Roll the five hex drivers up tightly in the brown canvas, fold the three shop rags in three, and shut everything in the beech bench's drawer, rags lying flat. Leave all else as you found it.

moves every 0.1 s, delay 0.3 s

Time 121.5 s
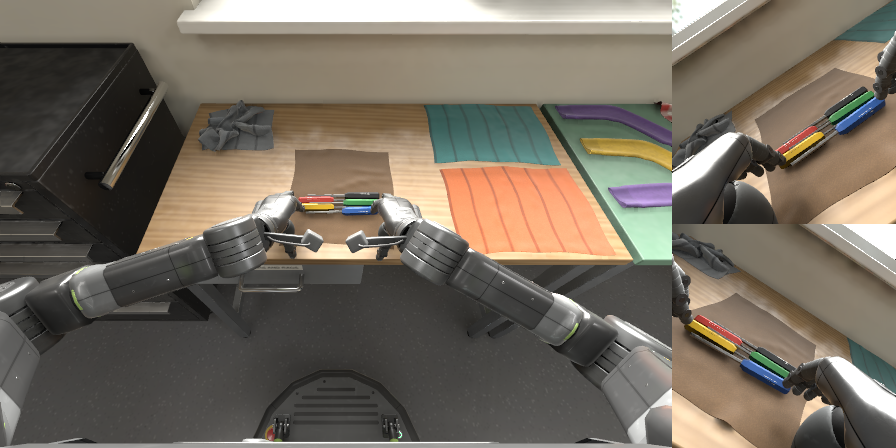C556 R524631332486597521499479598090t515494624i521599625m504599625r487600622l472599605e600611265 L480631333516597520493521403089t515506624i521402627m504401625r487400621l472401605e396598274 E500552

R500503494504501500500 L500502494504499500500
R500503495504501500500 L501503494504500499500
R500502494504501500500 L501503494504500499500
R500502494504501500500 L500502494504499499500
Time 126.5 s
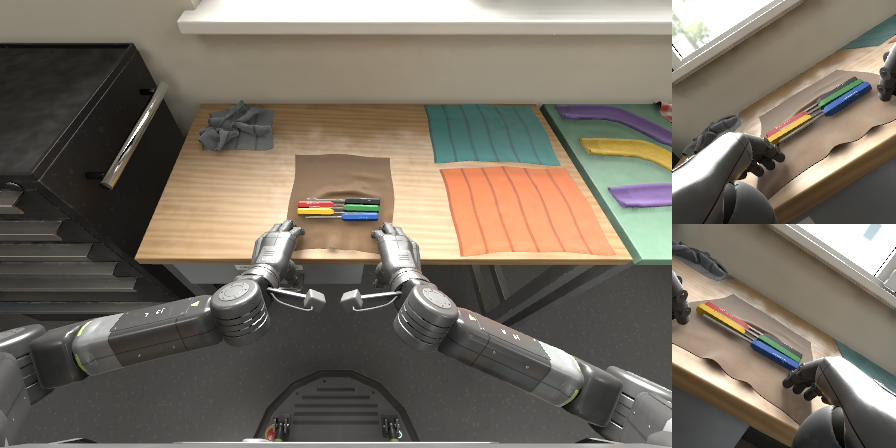C556 R523640320486592535503465594091t515494624i521599625m504600625r487600622l472599605e602616250 L481640321517592534496536407091t515506624i521400625m504399625r487400621l472401605e395606261 E500552

R501502491 L499502491m500506500
R501502491m499493501 L500502491m500506500
R500502491 L500502491m500506500
R500502491 L499502491m500506500
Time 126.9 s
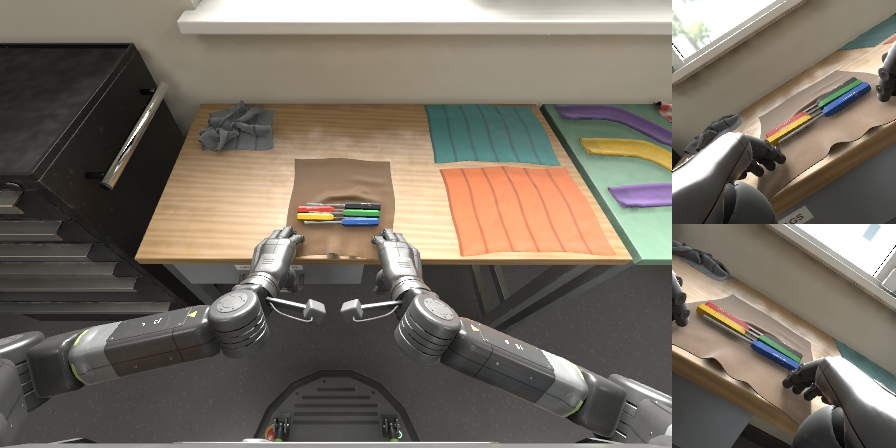C556 R523640317486592535504465593091t515494624i521599625m504600625r487600622l472599605e603616247 L481640318517592535496536407091t515506624i521401626m504400626r487400621l472401605e394606259 E500552

R500502491 L499502492
R500502492m500493501 L500502493
R500502495 L500502494m499506501
R501502497m500493501 L500501496
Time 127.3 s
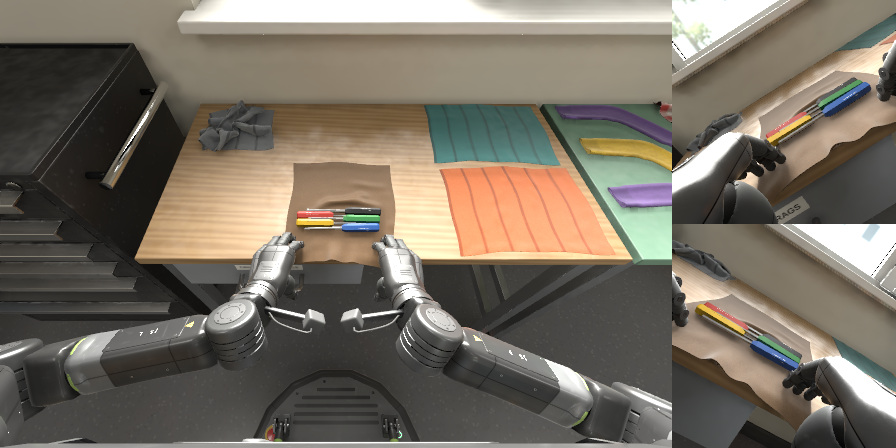C556 R523640313486592536504465593091t515494624i521599625m504600625r487600622l472599605e603616245 L481640314517592535496536407090t515506624i521401626m504401625r487400621l472401605e394607257 E500552

R501502498
Rm500492500 L500502499
R500502499 Lm500505501
Rm499493500
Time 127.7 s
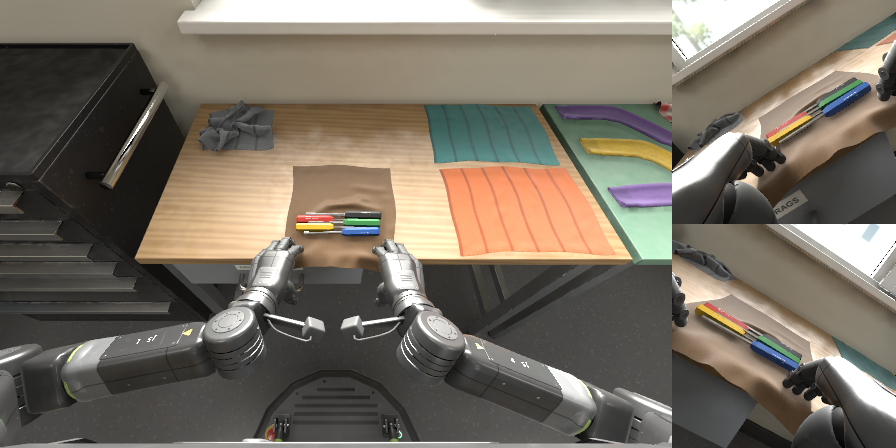C556 R523640311486592536504465593090t515494624i521599625m504600626r487600622l472599605e603617244 L481640312517592535496536407090t515506624i521401626m504401625r487400621l472401605e394607257 E500552

Lm500505501
hold
hold
Lm500505500
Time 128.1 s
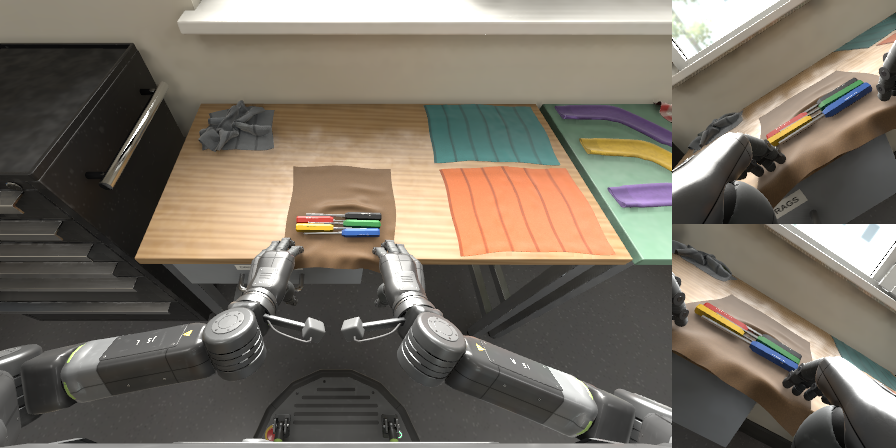C556 R523640311486592536504465593090t515494624i521599625m504599625r487600622l472599605e603617244 L481640312517592535496536407090t515506624i521401626m504401626r487400621l472401605e394608257 E500552

Rt500503501i500498500m500495501r500498500l501499501 Lt500499500i500501500m500504500r500503500l500502501
R500503501500500501500i500499500m500498500r500493500l501495502 L500502500500500500500t500498500m500501500r500505500l500504502
R500503501502500501500t501512501i500495501m500496500 L500502501502500499500t501489502i499505501m500503500r500505500
R500503502504500500500t500503500i500497500r500498500l500501500 L500503501503500499500t500497500i500503500m500504500
R500503503504500500500t500502499i500496499m500494500r500495500l500497501 L500503502504500500500t500498499i500503499m500505500r500504500l500502501
R500503503505500500500t500501499i500498499 L500503503505500500500i500502499m500505500l500502501
R501503503505500500500t500503500i500496500m500494501r500495500l500498501 L500503503506500500500t500498499i500504499m500506500r500505501l500503501
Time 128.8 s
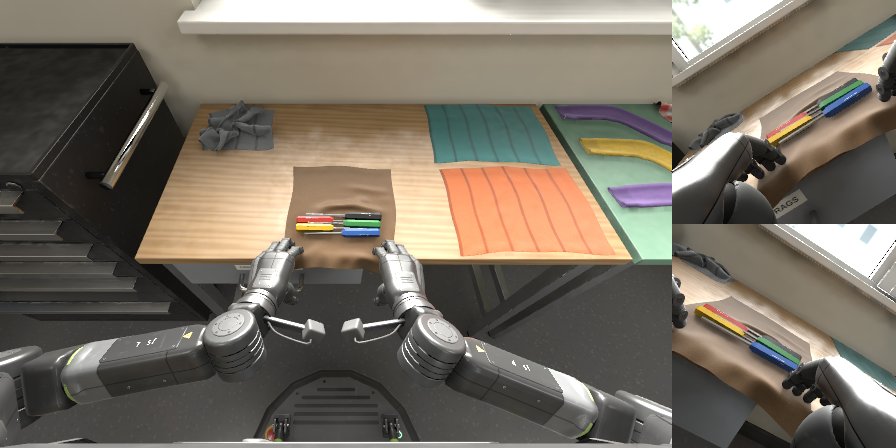C556 R523640311485591538504462592080t515502625i521596626m504598625r488595621l472595607e604617243 L481641312517591537496538408082t515500626i521404626m504401625r487404621l472404607e393608255 E500552

R501503502506500500500t500503500i500495500m500494500r500496500l500497501 L500503503506500500500t500496500i500505500m500506500l500503501
R500504503506500500500t500504500i500494500m500495500r500495500l500496502 L500503503506500499500t500494500i500505500m500506500r500505500l500503501
R500504503507500500500m500495500l500496501 L500503503507500499500i500504500m500505500r500504500l500502501
R500503503507500500500t500504500i500496500m500495500r500495500l500496501 L500503503507500500500t500495500i500504500m500505500r500505500l500503501
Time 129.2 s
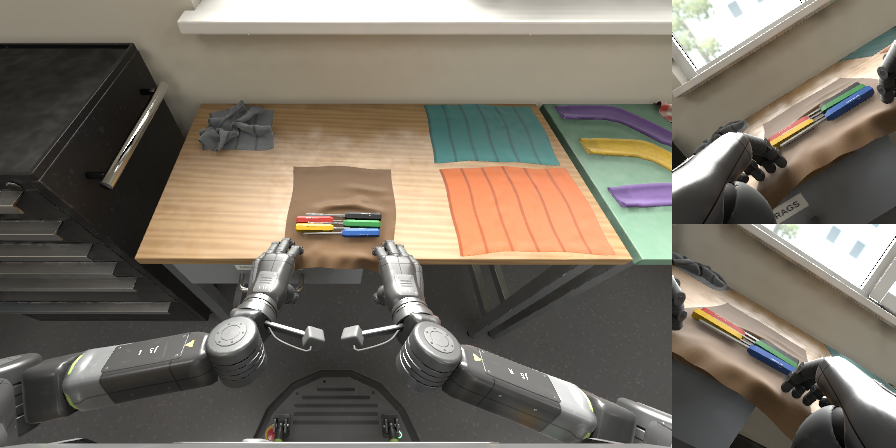C556 R523641312486588545504455589075t515503624i521592625m504594625r488592621l472593608e604617241 L481641313517588544496545411078t515499624i521407625m504404625r487407621l472407608e393609254 E500552

R500503503508500500500t500503500m500495500l500497500 L500503503508499500500m500505500l500503501
R500503503508500500500t500504500i500496500m500495500r500495501l500497500 L500503503508500499500t500496500i500504500m500505500r500505500l500504500
R500503503508500500500t500503500m500495500l500498500 L500503503508500499500t500497500m500505500l500503500
R500503503508500500500t500504500i500496500m500495500r500495500l500497500 L500503503508500500500t500496500i500504500m500505500r500505500l500503500e502502499
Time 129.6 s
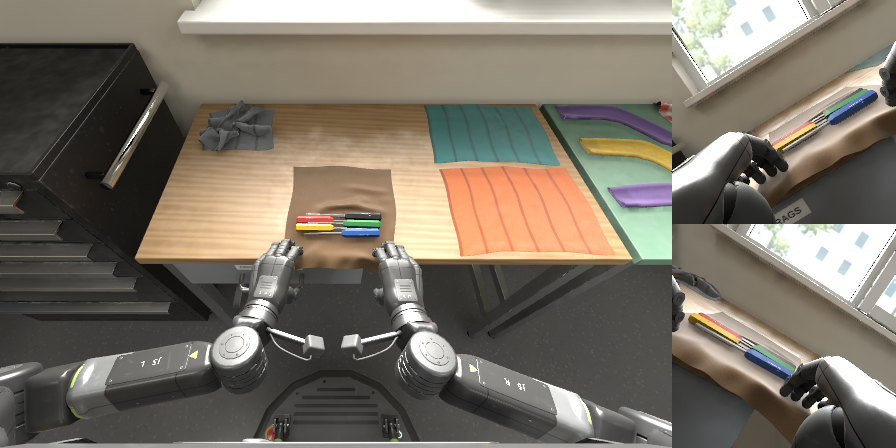C556 R523642314486583554503446584066t515507624i521586625m504590625r488588621l472588609e604617239 L481642314518583553496554416067t515493624i521413625m504409625r487412621l472410609e394610252 E500552

R500503503508500500500m500495500 L500503503508500500500i500503500m500505500l500503500
R500503503508500500500t500504500i500496500m500495500r500495500l500496500e499501500 L500502503508500499500t500496500i500504500m500505500r500505500l500504500
R500503503508500500500m500495500 L500502503508500499500i500504500m500505500r500505500
R501503503508500500500t500504500i500496500m500495500r500495500l500497500 L500502503508500500500t500496500i500504500m500505500r500505500l500503500
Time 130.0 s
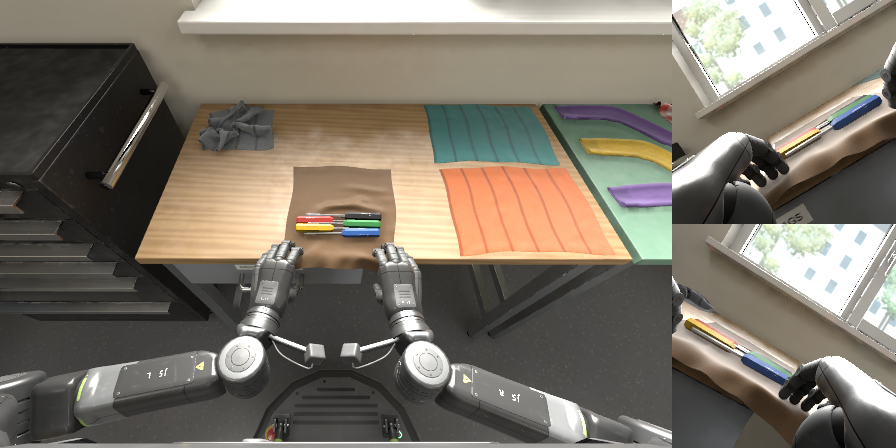C556 R523642315487575565503435576056t515512624i521581625m504584625r488583622l472583609e603618236 L481642316518575564497565424057t515489624i521418625m504414625r487416621l472415609e395611250 E500552

R501503503508500500500t500503500m500495500r500495500l500497500 L500502503508500500500t500496500i500504500m500505500r500505500l500503500
R500502503508500500500t500504500i500496500m500495500r500495500l500496500 L500502503508500499500t500496500i500504500m500505500r500505500l500504500
R500502503507500500500t500503500i500496500m500495500r500495500 L500501503508500499500t500497500i500504500m500505500r500505500
R500502504507500500500t500504500i500496500m500495500r500495500l500497500 L500501503507500500500t500497500i500504500m500505500r500505500l500503500
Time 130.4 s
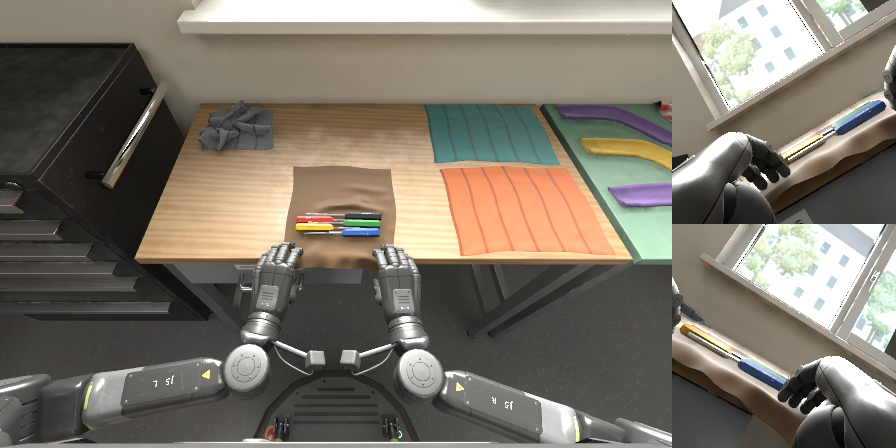C556 R524642316487566574503426567048t515516624i521578625m504580625r488579622l472580609e602618236 L481642317518567572497574433049t515484624i521422625m504419625r487420621l472420609e396612249 E500552

R500502504506500500500i500496500m500495500r500495500 L500501503507500500500t500496500i500504500m500505500r500505500l500503500
R500502503506500500500t500501500i500499500m500499500r500495500l500497500 L500501503507500499500i500504500m500505500r500505500l500504500
R500501503506500500500t501510498i500495499m500497499r500494500l500496500 L500501503506500499500t500496500i500504500m500505500
R500501503505500500500t500503500i500497500m500496500r500496500l500498500 L500501503505500500500i500501500m500502500r500505500l501504500
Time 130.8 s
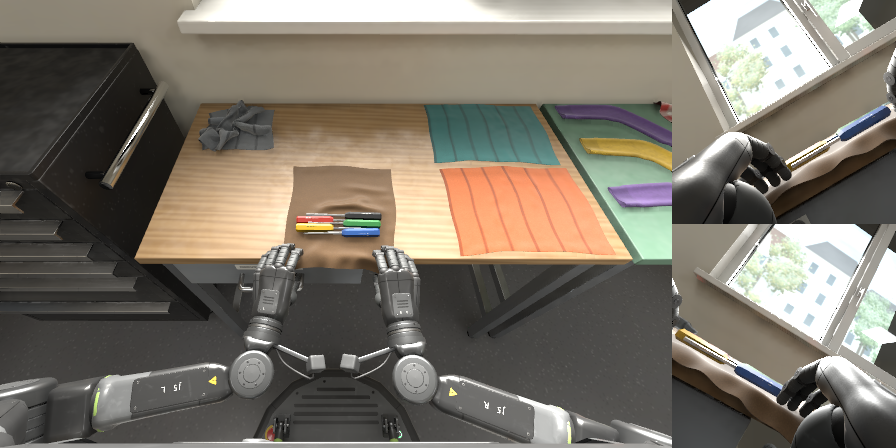C556 R523642318487557581502418558040t515520624i521574625m504576625r488575622l472575609e601619236 L481642318519558579497581442040t515480624i521426625m504424625r487425622l472424609e397613248 E500552

R500500503504500500500t500506499i500497500m500498500r500495500l500497500 L500500503504500500500t501488498i500506499m500504499r500505500l501504500
R500500503504500500500t499497501i500501501r500498500l501500500 L500500503504500500500t500501500i499500500m500501499r500502500l500501500
R500500503503500500500t499500500i500499500m500499500r500497499l500499500 Lt500493498i500504499m500504499r500505500l500503500
Rt500507498i500496499m500497499r500495499l500497500 Lt499505501i500499500m500501500r500500499l500498500
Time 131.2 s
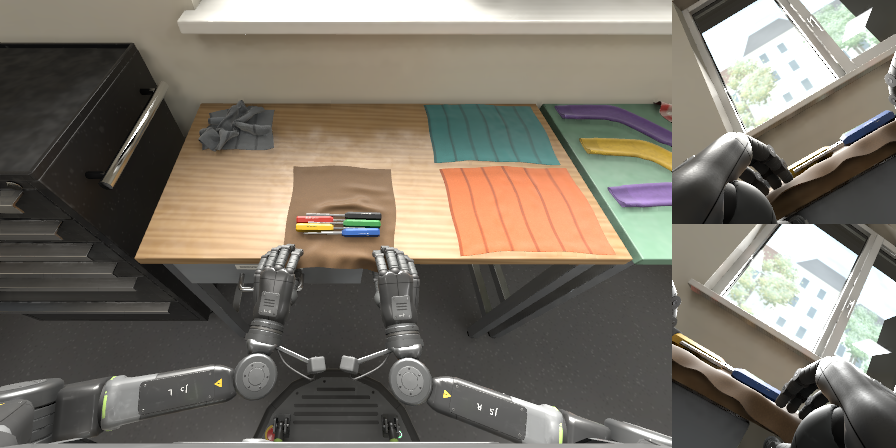C556 R523642318487550586502414551031t516526624i521571625m504572625r488572622l472572609e600620236 L481642319519550584498586449032t515476624i521429625m504427626r487429622l472429609e398614249 E500552

Rt500499500i500499500m499500500r500499500l500501500 L500500501i500500501
Rt500502500i500498500m500499500r500496500l500497500 Li500499501m500501500
Rt500504500i500496500m500499500r500496500
Ri500496499
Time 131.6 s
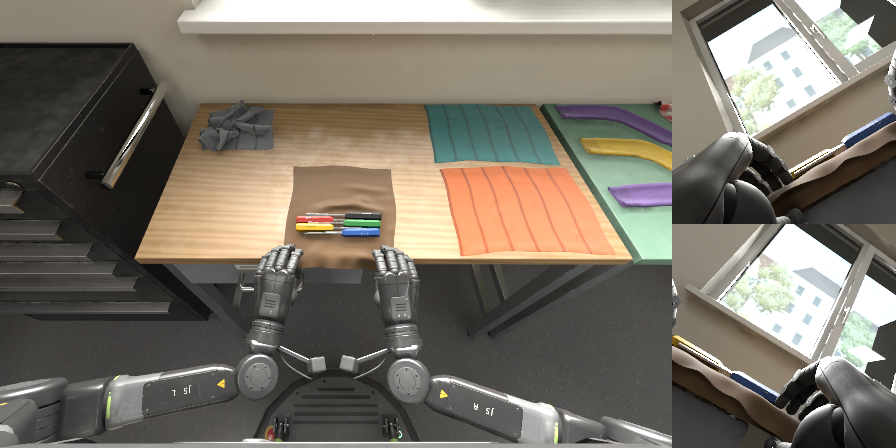C556 R523641319487547587502412548025t515529623i521569625m504571625r488570622l472570609e600620237 L481641319519548586498588452027t515473624i521431625m504430625r487430622l473430609e399615248 E500552

Rt500503500m500498500r500495499l500498500 Lr500500501
Rt500499500i500498500r500494499l500498500 Lm499502501
hold
R501501501t500499500i500498500r500498499 L500499501501499500500t500497500i500503500m500504500r500503500l500502500
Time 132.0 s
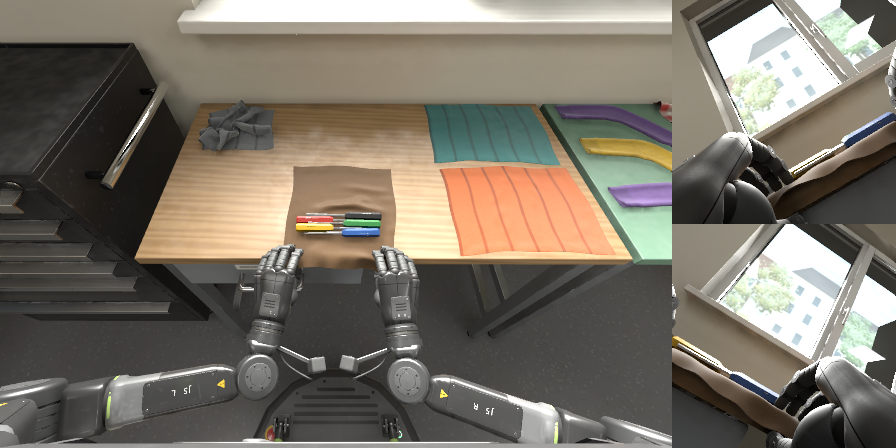C556 R523641319487547587502412548021t515533623i521567625m504570625r487569622l472567609e600620237 L481642319519548586498588452031t515476624i521430626m504429625r487430621l473428609e399615249 E500552

R501499502500500500500r500497499l501499500 L500497501t501495499i500504499m500502499r500507500l500506500
R501497502t500504499i500496499m500498499 L501496501501500499500t500499500i500502500m500503499r500502500l500501500
R501497501t501511497i500493498m500496499 L501496500t500498500i500502500m500502499r500504499l500504500
R500497500t502519494i500490497m500495499r501497499 L500496499t501492498i500505499m500503499r500505499l500504500
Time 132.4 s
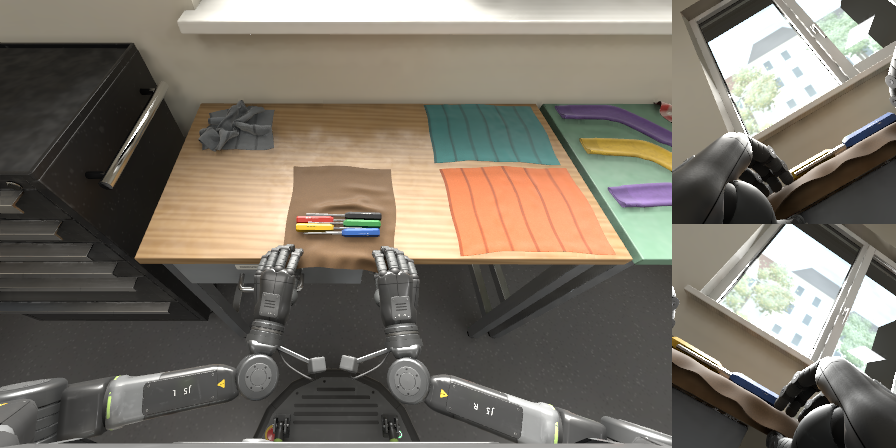C556 R524641319487547587502412547022t515531623i521567625m504569625r487568622l472566609e600620237 L481641319519547586498588453028t515475624i521432626m504430626r487431622l472429609e399615248 E500552

R500497500t502518493i500490497m500495499r501497499l500499500 L500496499t500498500i500504500m500504500r500503500l500503500
R501497500t502516494i500490497m500496499l500498500 L500497500t500498500i500504500m500504500r500504500l500503500
R501497501t501511495i500491497m500496499l500497500 L500498500t499499501i500503500m500504500r500502500
R501497501500500499500t501511496i499490497m500496499r500499500 L500498500i500505500m500505500r500504500l500504500
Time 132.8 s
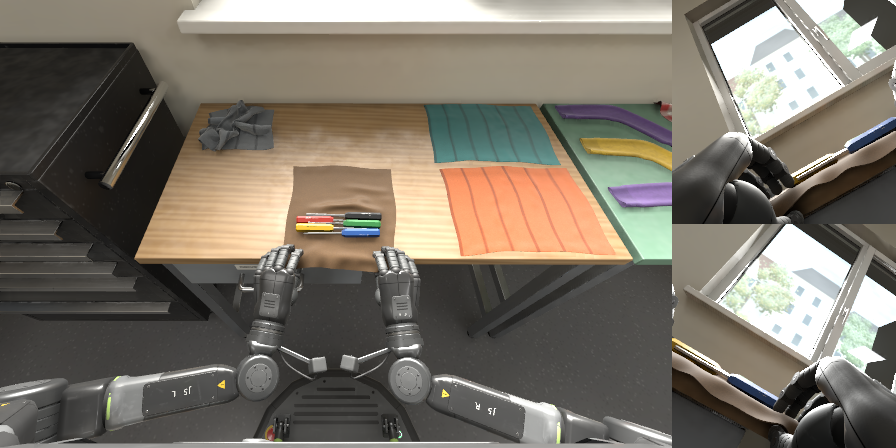C556 R523640319487547587502412547006t516542621i521561624m504564624r488564621l473565609e600619237 L481640319519546587499588453018t516469623i521437625m504434625r487437621l472435610e399615248 E500552

R500497501t501511495l500498500 L500497500t500497500
R500497500t501512495i499489497m500497500r500499500l500498500 L500497499t500496500i500504500m500504500r500504500l500504500
R500497500l500498500 L500497499t500496500i500503500m500504500r500503500
R501497500t502513495i500488496m500497500r500499500l500498500 L500497500t500496500i500505500m500505500r500505500l500506500
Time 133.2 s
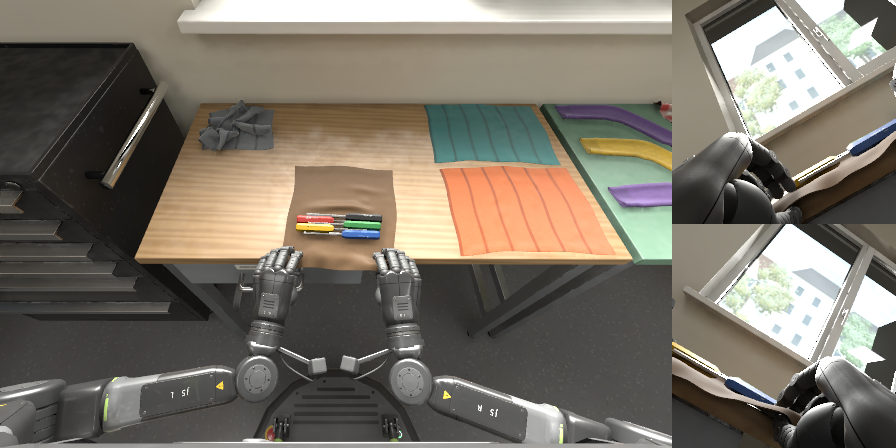C556 R524639318488547587501412547000t517547619i521559624m504559623r488562621l473562609e601619236 L481639319519546587499588453012t515468624i521441625m504440625r487440622l472438610e398614248 E500552

R500498500t502514494i500487495m500497499l500498500 L500497500t500496500i500505500m500505500r500505500l500506500
R500498499i499486495m500496499l500498500 Lt500496500i500505500m500505500r500505500l501506500
Rt501509496i499489496m500498499l500498500 Lt500496500i500505499m500505500r500505500l501506500
Rt500501500i499493498m500500501r499501500 Lt500495500i500506498m500505500r500505500
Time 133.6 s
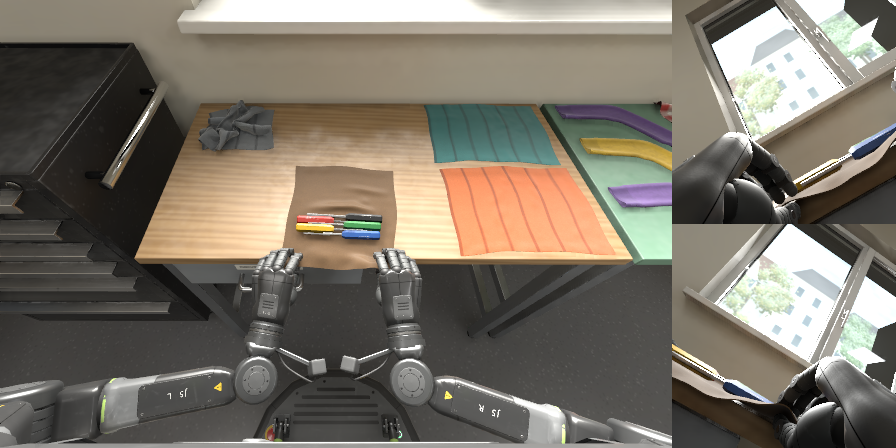C556 R524638318488547587501412547000t517548620i521559625m504558623r488562621l473560609e601619236 L481637318519546587499588453004t515464624i521445626m504444625r487444622l472443610e398614248 E500552

R500500501t500501500l500499500 Lt500494500m500505500
Rt500501500l500499500 Lt500492499i500502499
Lt501490497i499505499m501503499
Rm500499499l500499500 Lt502480492i498511496m501506496
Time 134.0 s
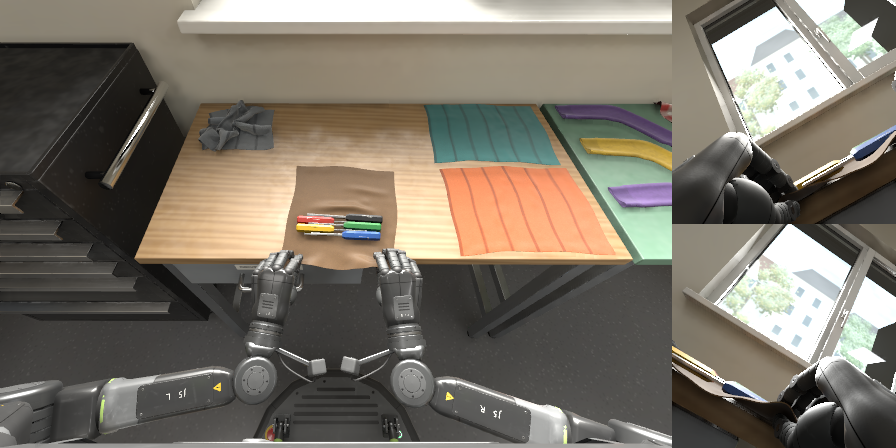C556 R524637318488547587501412547000t516547621i521559625m504558624r488562621l472557609e601619236 L481637318519546587499588453000t515461625i521448626m503450626r487451622l473451610e398614248 E500552

Lt503470486i498517493m501509495
Lt504469485i498518492m501510495
hold
hold
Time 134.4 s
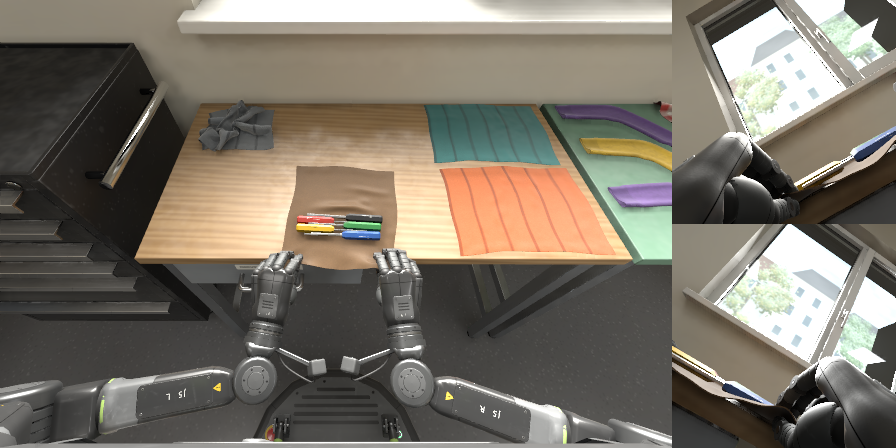C556 R524637318488547588501412547000t515546621i521558625m504558624r487562621l472556609e601619236 L481637318519546587499588453000t515460625i521448626m504450626r487452622l473451610e398614248 E500552

R500500502
hold
hold
Rt501504498i500494498
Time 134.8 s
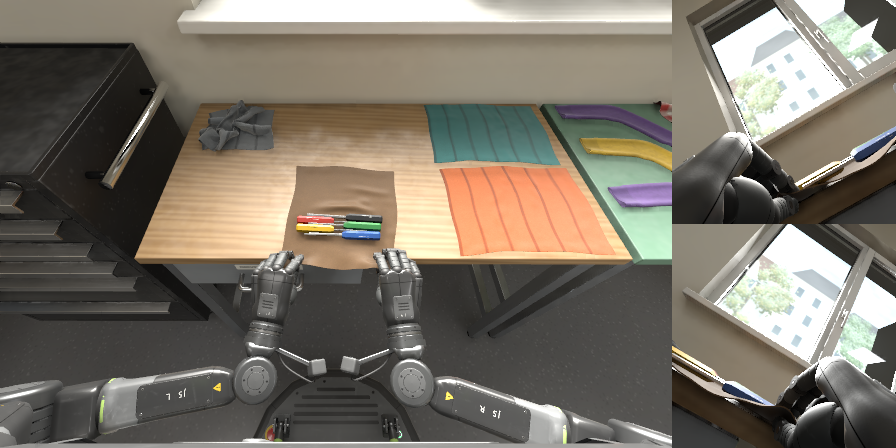C556 R524637318488547588501412547000t515546621i521557625m504557624r487562621l472556609e601619236 L481637318519546587499589454000t515458625i523449626m503451626r487452622l473451610e398614248 E500552

Rt501505498i500493498
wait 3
Rm500499500
hold
hold
L500501501
R500499501
R500497501 L500499501
R500495501 L500498502
R500494502499500500500 L500496502498500500500
R500494502497500500500 L500495503497500500500t503474489i496515494m502508496
